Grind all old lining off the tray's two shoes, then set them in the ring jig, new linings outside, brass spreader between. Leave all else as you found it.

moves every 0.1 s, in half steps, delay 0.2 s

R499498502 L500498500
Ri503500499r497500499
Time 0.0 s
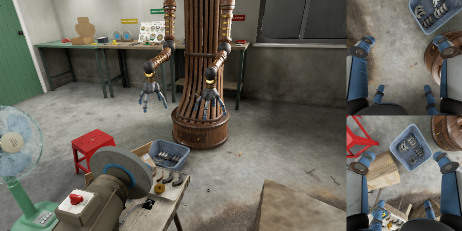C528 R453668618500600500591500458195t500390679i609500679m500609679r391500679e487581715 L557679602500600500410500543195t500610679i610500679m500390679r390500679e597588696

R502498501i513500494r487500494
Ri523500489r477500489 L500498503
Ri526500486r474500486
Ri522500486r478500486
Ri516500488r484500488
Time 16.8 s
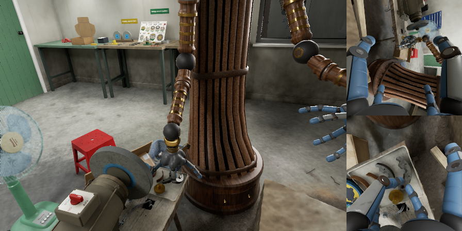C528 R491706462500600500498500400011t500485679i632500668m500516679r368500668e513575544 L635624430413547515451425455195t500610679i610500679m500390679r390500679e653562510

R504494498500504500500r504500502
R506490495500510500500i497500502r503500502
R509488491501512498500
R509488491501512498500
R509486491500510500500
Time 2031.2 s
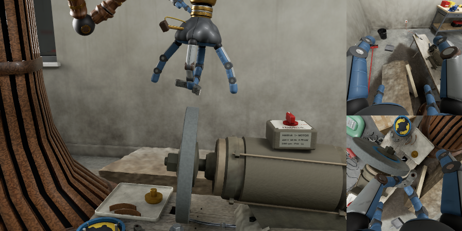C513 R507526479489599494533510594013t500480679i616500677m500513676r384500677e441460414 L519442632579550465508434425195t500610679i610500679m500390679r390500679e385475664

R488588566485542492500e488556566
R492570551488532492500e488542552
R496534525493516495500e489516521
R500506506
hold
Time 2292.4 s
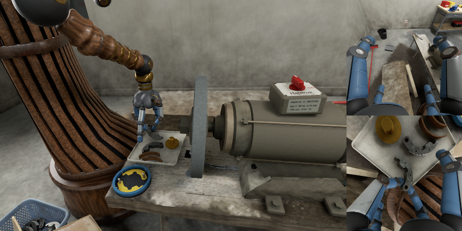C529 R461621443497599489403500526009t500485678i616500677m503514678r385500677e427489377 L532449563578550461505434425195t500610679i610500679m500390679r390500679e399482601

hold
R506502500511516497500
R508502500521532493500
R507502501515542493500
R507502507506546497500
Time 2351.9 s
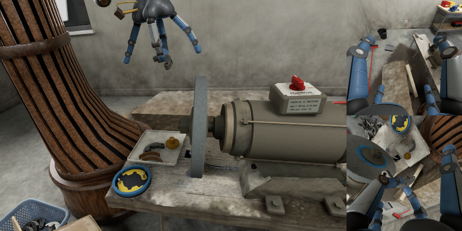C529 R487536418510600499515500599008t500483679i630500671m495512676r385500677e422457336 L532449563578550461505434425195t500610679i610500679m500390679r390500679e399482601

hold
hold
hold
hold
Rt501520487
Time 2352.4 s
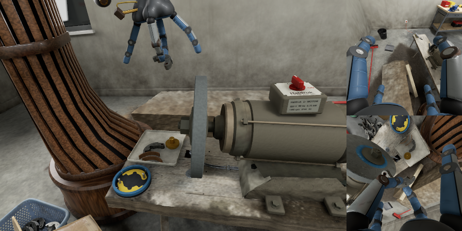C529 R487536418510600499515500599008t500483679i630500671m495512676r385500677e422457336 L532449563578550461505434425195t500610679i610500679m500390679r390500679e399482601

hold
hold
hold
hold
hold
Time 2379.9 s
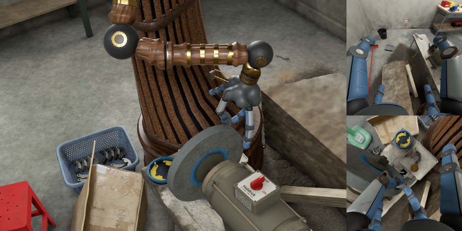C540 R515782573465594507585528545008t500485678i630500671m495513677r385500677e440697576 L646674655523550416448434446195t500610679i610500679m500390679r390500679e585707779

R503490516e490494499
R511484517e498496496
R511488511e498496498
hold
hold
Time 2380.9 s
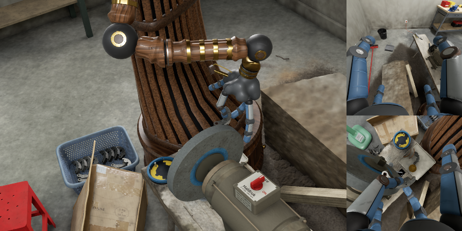C540 R516779576465594506585528545008t500485678i630500671m495513677r385500677e440696576 L646674655523550416448434446195t500610679i610500679m500390679r390500679e585707779

R508438530500498498500
R498436536501480486500
R484450537502460474500
R474464538502448468500
R470474536498442466500
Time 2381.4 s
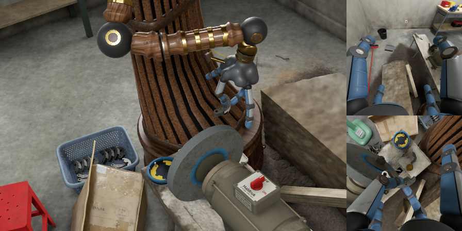C540 R515766583475597502579519558008t500485678i630500671m495513677r385500677e431692575 L646674655523550416448434446195t500610679i610500679m500390679r390500679e585707779

R470480534494438464500e377432518
R472480534492442468500m507484491e381434527
R483488523495464480500
R497496508
hold
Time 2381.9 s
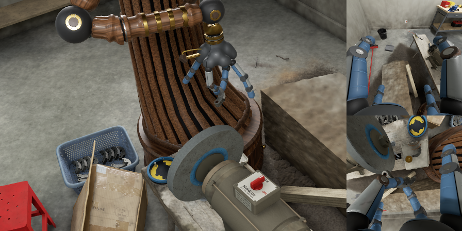C540 R508760591505599491546505589008t500485678i630500671m495513677r385500677e406677577 L645674655523549416447434446195t500610679i610500679m500390679r390500679e585707779

hold
hold
hold
hold
hold
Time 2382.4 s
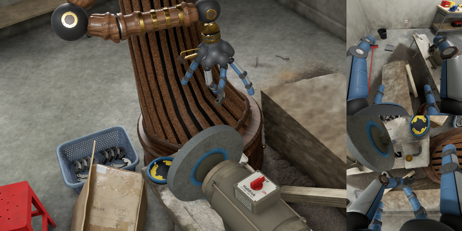C540 R509761591505600492545505589008t500485678i630500671m495513677r385500677e406677577 L646674655523550416448434446195t500610679i610500679m500390679r390500679e585707779

Rt500519488m505483490
hold
hold
hold
hold
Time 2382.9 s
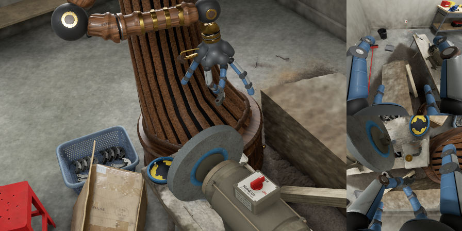C540 R509761591505600492545505589008t500485678i630500671m495513677r385500677e406677577 L646674655523550416448434446195t500610679i610500679m500390679r390500679e585707779

hold
hold
hold
hold
hold
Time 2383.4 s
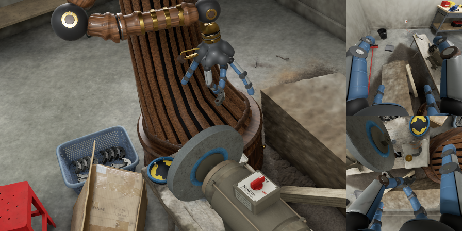C540 R509761591505600492545505589008t500485678i630500671m495513677r385500677e406677577 L646674655523550416448434446195t500610679i610500679m500390679r390500679e585707779

hold
hold
hold
hold
hold
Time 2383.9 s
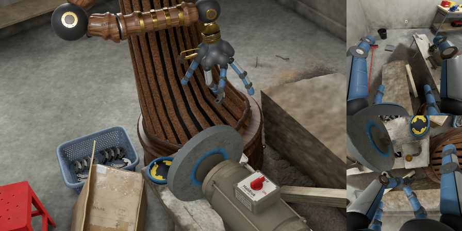C540 R509761591505600492545505589008t500485678i630500671m495513677r385500677e406677577 L646674655523550416448434446195t500610679i610500679m500390679r390500679e585707779

hold
hold
R516494465507528510500
R530488428515558519500
R537486412516568525500e564554502
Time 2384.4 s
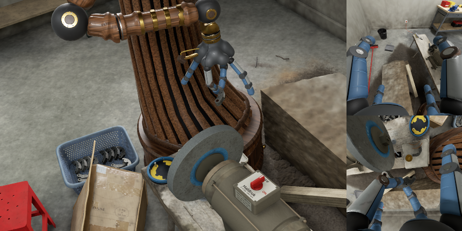C540 R509760588502600493552504585008t500485678i630500671m495513677r385500677e408679577 L645674655523550416448434446195t500610679i610500679m500390679r390500679e585707779

R534488406514564525500e572544492
R526492396511548519500e557520480
R513500387509528513500
R505504383508510505500
R499508384508498500500
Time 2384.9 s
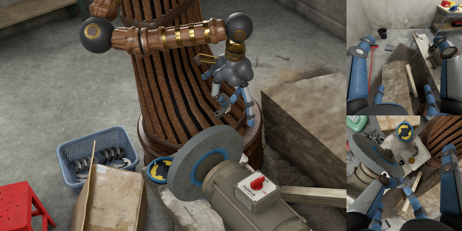C540 R515757562484598511585508551008t500485678i630500671m495513677r385500677e427688573 L646674655523550416448434446195t500610679i610500679m500390679r390500679e585707779

R497510384508494496500
R497512384508494496500
R497514392508496496500
R498520410506496498500
R499532448
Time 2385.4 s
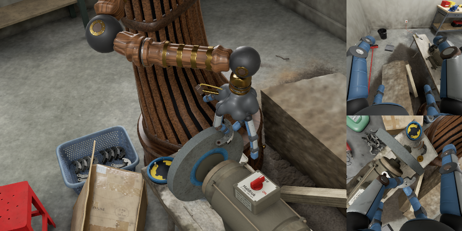C540 R514760531485597521584501554008t500485678i630500671m495513677r385500677e434681562 L646674655523550416448434446195t500610679i610500679m500390679r390500679e585707779

R503538482498498498500
R514528493
R525510490
R529502484t500518488m504483490
R525502478
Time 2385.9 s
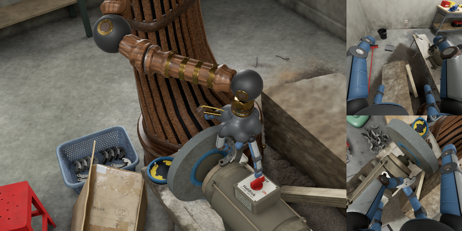C540 R516767523486596523584499555008t500485678i630500671m495513677r387500678e440680559 L646674655523550416448434446195t500610679i610500679m500390679r390500679e585707780

R518502471
R512502465
R506500468
R501492476
R495472486
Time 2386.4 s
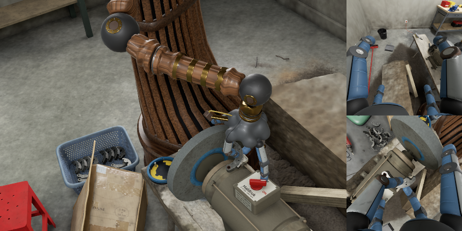C540 R520767517486596522583499555008t500484678i630500671m495513677r390502679e446678556 L646674655523550416448434446195t500610679i610500679m500390679r390500679e585707779

R492460493
R469472486
R448492477
R461502482
hold
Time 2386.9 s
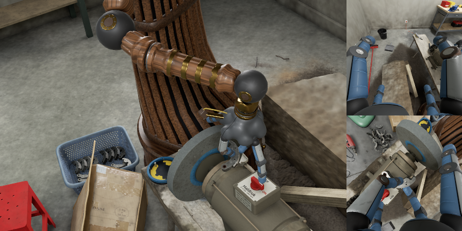C540 R512760511486597522584499555008t500484678i630500671m495513677r385500677e440674555 L646674655523550416448434446195t500610679i610500679m500390679r390500679e585707779

R504502500
hold
hold
hold
hold
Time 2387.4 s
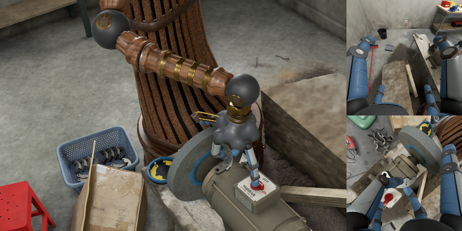C540 R511761511486597522583499555008t500484678i630500671m495513677r385500677e439674555 L646674655523550416448434446195t500610679i610500679m500390679r390500679e585707779

hold
hold
hold
hold
hold
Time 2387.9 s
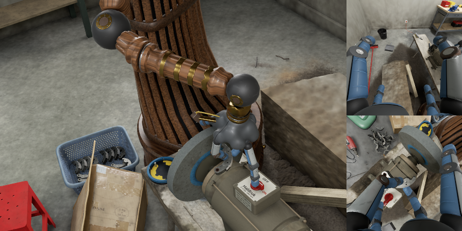C540 R511761511486597522583499555008t500484678i630500671m495513677r385500677e439674555 L646674655523550416448434446195t500610679i610500679m500390679r390500679e585707779

R502518502
R502534502m503483489
R510532501
R518518499
R524508503
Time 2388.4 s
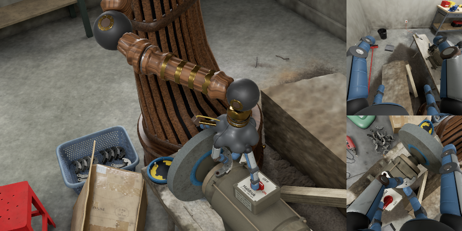C540 R512766511486596522584499555008t500485678i630500671m495513677r385500677e441676556 L646674655523550416448434446195t500610679i610500679m500390679r390500679e585707779

R528502506
R531500512
R529500518
R526500524
R524500529
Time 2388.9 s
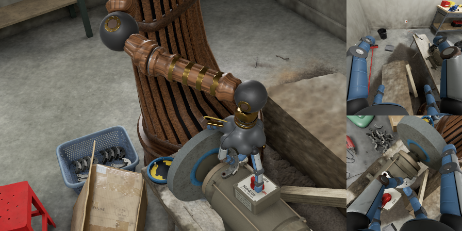C540 R517767512486597522585501553008t500485678i630500671m495513677r387489677e445676555 L645674655523550416447434446195t500610679i610500679m500390679r390500679e585707779

R520498529
R511490523
R505470510
R502454498
R502466494
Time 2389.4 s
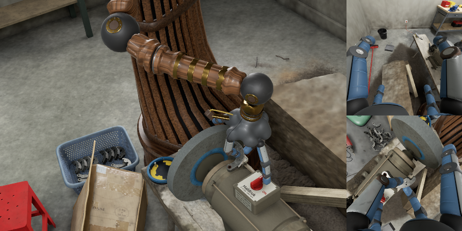C540 R520762517486597522584500555008t500485678i630500671m495513677r384500677e444677555 L646674655523550416448434446195t500610679i610500679m500390679r390500679e584707780

hold
hold
hold
hold
hold
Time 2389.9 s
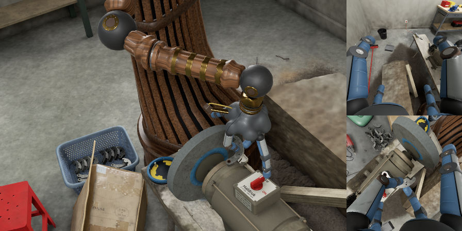C540 R520759517486597522583500555008t500485678i630500671m495513677r385500677e443675554 L646674655523550416448434446195t500610679i610500679m500390679r390500679e585707780

R498498560494502502500e466526530
R493494619490504505500
R491492645488504503500
R491492643488506503500
R493496643490506505500
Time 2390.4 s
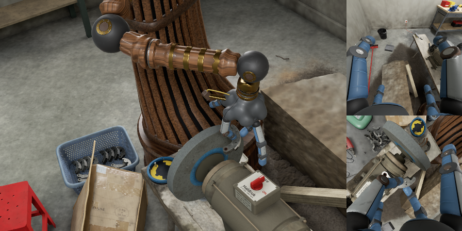C540 R518758536485598516585504553008t500485678i630500671m495513677r385500677e434682563 L646674655523550416447434446195t500610679i610500679m500390679r390500679e584707779

R495500641492506506500
R504518632491508511500
R517540621489510515500
R532564602487514521500
R539574578488516525500
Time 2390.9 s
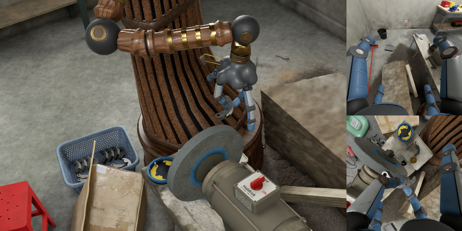C540 R518761572479598506588516546008t500485678i630500671m495513677r385500677e431693575 L646674655523550416448434446195t500610679i610500679m500390679r390500679e585707779

R529550544493510516500
R511518515
R502502500
R502500500500500500500
hold
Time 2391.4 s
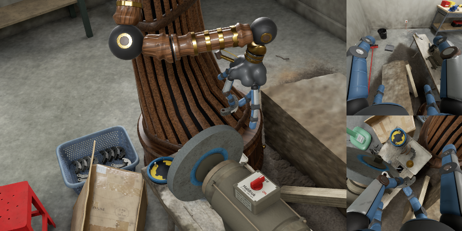C540 R523771582469595502588528538008t500485678i630500671m495513677r385500677e443700579 L646674655523550416447434446195t500610679i610500679m500390679r390500679e585707779

hold
hold
hold
hold
hold
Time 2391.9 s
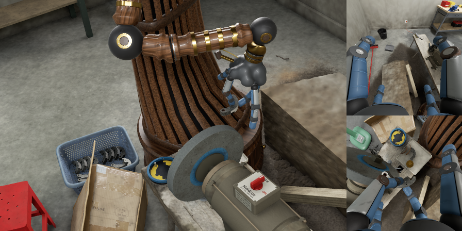C540 R523771582469595502588528537008t500485678i630500671m495513677r385500677e443700579 L646674655523550416448434446195t500610679i610500679m500390679r390500679e585707779

R489518487502498500500
R476536473504496502500
R472540468504494502500
R476536469502494502500
R482528475
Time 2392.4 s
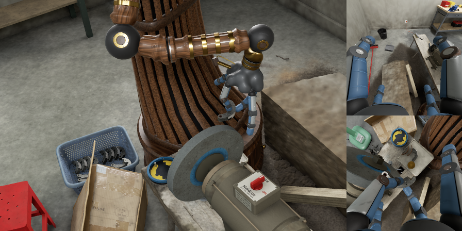C540 R518777578468595503587528541008t500485678i630500671m495513677r385500677e440698578 L646674655523550416448434446195t500610679i610500679m500390679r390500679e585707779

R489520483
R495510490
hold
hold
hold
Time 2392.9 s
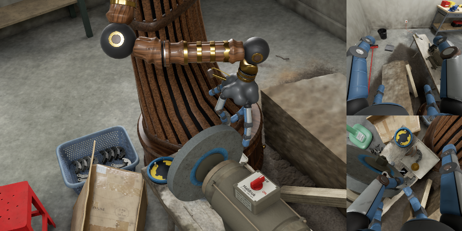C540 R515782574468595503586528542008t500485678i630500671m495513677r385500677e438697578 L646674655523550416448434446195t500610679i610500679m500390679r390500679e585707779

hold
hold
R504500498504500504500
R508500496506500506500
R508500496
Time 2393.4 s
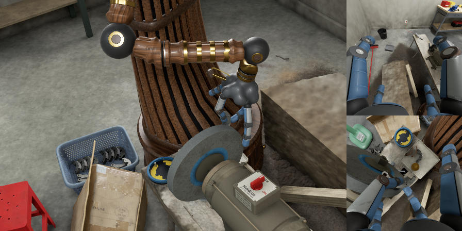C540 R515782573467594504586529542008t500485678i630500671m495513677r385500677e438697578 L646674655523550416448434446195t500610679i610500679m500390679r390500679e585707779

R506502496
R504500496500500500500
R504500498
hold
R506502498
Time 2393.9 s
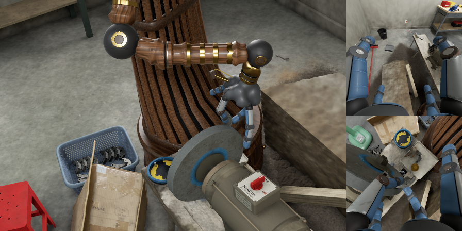C540 R516781572465594506586529543009t500484678i630500671m494513676r385500677e440697577 L646674655523550416448434446195t500610679i610500679m500390679r390500679e585707779

Re494494492
R504502498
hold
hold
hold
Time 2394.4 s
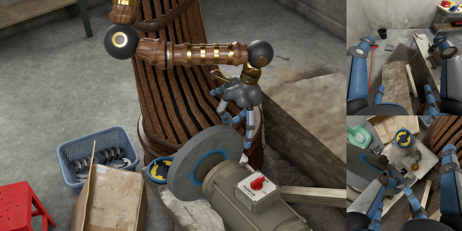C540 R516782572465594506586529543008t500484678i630500671m494513676r385500677e441697576 L646674655523550416448434446195t500610679i610500679m500390679r390500679e585707779

hold
hold
hold
hold
hold
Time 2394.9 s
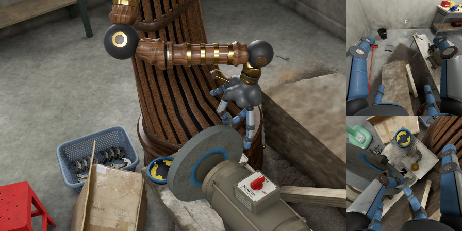C540 R516782572466594506586529543008t500484678i630500671m494513676r385500677e441697576 L646674655523550416448434446195t500610679i610500679m500390679r390500679e585707779

hold
hold
hold
hold
hold
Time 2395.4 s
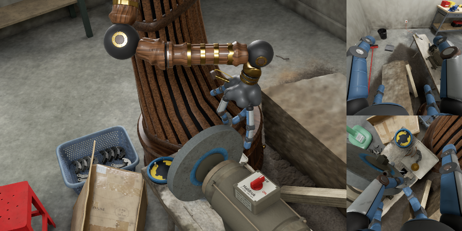C540 R516782572466594506586529543008t500484678i630500671m494513676r385500677e441697576 L646674655523550416448434446195t500610679i610500679m500390679r390500679e585707779

hold
R504502500498500500500
hold
hold
hold
